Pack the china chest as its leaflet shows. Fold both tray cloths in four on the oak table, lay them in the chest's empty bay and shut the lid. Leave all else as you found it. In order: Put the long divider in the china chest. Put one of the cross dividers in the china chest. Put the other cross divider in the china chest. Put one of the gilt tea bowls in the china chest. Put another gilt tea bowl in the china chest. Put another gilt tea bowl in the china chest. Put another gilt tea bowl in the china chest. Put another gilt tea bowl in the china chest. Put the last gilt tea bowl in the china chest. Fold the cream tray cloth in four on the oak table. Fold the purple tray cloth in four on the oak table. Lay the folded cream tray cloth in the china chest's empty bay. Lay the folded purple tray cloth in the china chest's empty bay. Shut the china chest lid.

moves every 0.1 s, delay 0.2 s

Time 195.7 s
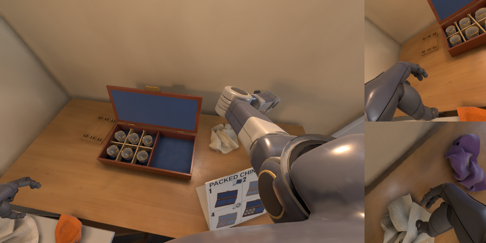C554 R590674368436577500577564500033t515523625i524571625m506571625r490540566l479539560e544585328 L370639266500600500513500401073t515497624i524410626m507409625r490460566l479461559e391549176 E481553

hold
R501499499
R501500499
R500503500
R500507500
R500512500
R499516500
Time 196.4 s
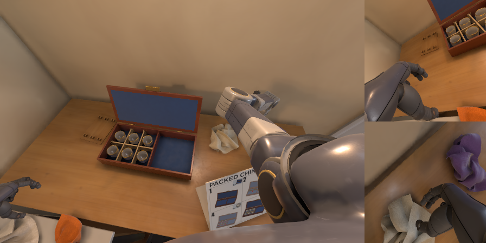C554 R590676368436577500577564500033t515523625i524571625m506571625r490540566l479539560e544585328 L370639266500600500513500401073t515497624i524410626m507409625r490460566l479461559e392549176 E481553

R499517501
R499516501
R498513500
R497510500
R496507500
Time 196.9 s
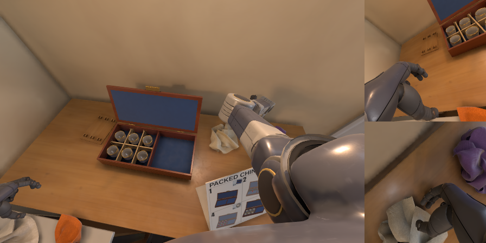C554 R589684369436577500577564500033t515523625i524571625m506571625r490540566l479539560e547590326 L370639266500600500513500401073t515497624i524410626m507409625r490460566l479461559e391549176 E481553

R495505500
R494503500
R494501500e497497501
R495501500
R497500500
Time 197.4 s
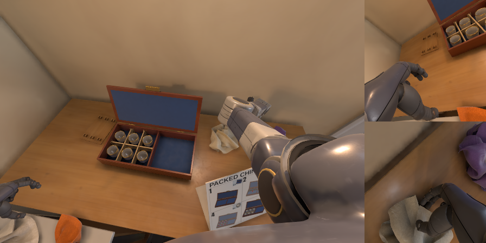C554 R587687369436577500577564500033t515523625i524571625m506570625r490540566l479539560e547593325 L370639266500600500513500401073t515497624i524410626m507409625r490460566l479461559e392549176 E481553

R498500499
Rm500501501
Rm500502501
hold
Rt500501500i500499500m500501500
hold
R500501499t500502500m500499500
R500502499t501508498i500497499m500496499r500500499l500500499
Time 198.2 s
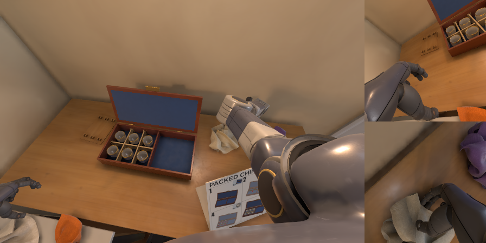C554 R585687370436577500577564500032t515523625i524570625m506570625r490540566l479539560e546592325 L370639266500600500513500401073t515497624i524410626m507409625r490460566l479461559e391549176 E481553

Rt501516496i499493498m500492498r500500497l500500498
Rt502526492i499487497m500488496l500500497
R500501500t503526490i498486496m499487495r500500497l501500497
Rt502515495i499491498m500492497r500500497
R501500499t500500501i500497500m500498501r500500497l501501497
Rt500497503i500499501m500501502r500500497
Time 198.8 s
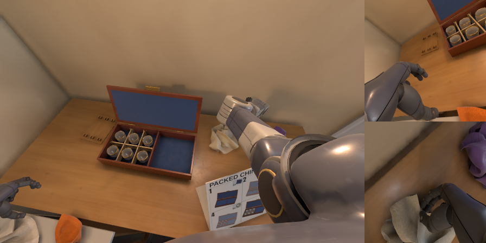C554 R585688370436577500577564500000t517546618i523559623m506558622r490540563l479539557e546592325 L370639266500600500513500401073t515497624i524410626m507409625r490460566l479461559e391549176 E481553

R500500499t500498502i500497500m500500501r500500497l500500498
R500501499t500498502m500500501r500501497l500500498
Rt499498501i500499500l500500498
R500501500t499497501m500500501r500501498l500501498
Rt499500500i500498500m500499500r500501499
